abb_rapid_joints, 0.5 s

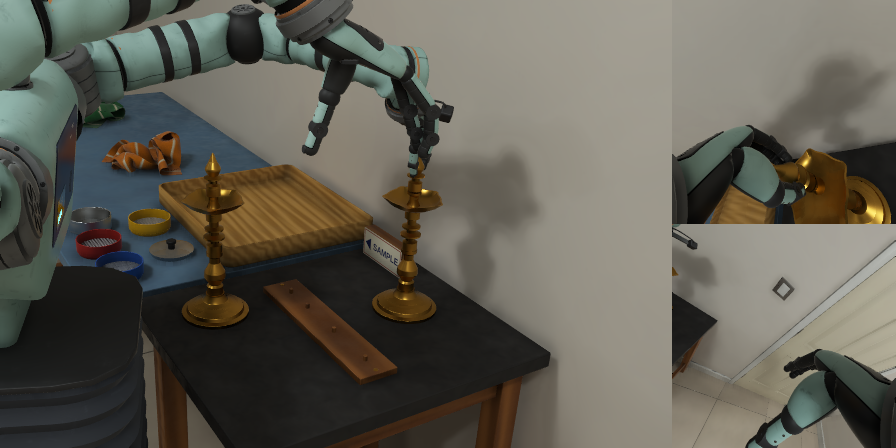R joints 18 127 21 107 141 -86 58, 416 -335 490, 0 0 -100, 100 0 0, 81, tips 13 -10 103, 18 89 104, 3 90 105. L joints 102 46 -86 73 107 -116 144, 635 213 270, 0 0 -100, -54 -84 0, 27, tips 13 -19 105, 18 -59 105, 4 -59 105. Torso joints 234. Base. Camera 263 -981 701, 18 90 -40, 98 -18 5
T_ROB_R: MoveAbsJ [17.8,126.6,21.1,107.1,140.7,-86.1,57.9], vmax, fine, tool0;
T_ROB_R: g_MoveTo 80.6;
T_ROB_R: Set_thumb [12.6,-10.4,103.3];
T_ROB_R: Set_index [17.8,89.0,104.3];
T_ROB_R: Set_middle [3.4,89.6,105.3];
T_ROB_L: MoveAbsJ [102.3,45.9,-85.5,73.1,106.7,-116.5,143.8], vmax, fine, tool0;
T_ROB_L: g_MoveTo 27.4;
T_ROB_L: Set_thumb [12.9,-19.1,104.7];
T_ROB_L: Set_index [17.5,-59.2,105.3];
T_ROB_L: Set_middle [3.8,-59.1,105.4];
Set_torso [234.4];
Set_base [0.0,0.0,0.0];

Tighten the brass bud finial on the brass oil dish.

T_ROB_R: MoveAbsJ [17.7,126.6,21.1,107.1,140.7,-86.0,57.9], vmax, fine, tool0;
T_ROB_R: Set_thumb [12.6,-10.3,103.3];
T_ROB_L: MoveAbsJ [102.3,45.9,-85.5,73.0,106.7,-116.5,143.7], vmax, fine, tool0;
T_ROB_L: g_MoveTo 14.7;
T_ROB_L: Set_thumb [12.9,-25.1,104.7];
T_ROB_L: Set_index [17.5,-51.9,105.4];
T_ROB_L: Set_middle [3.8,-51.8,105.5];
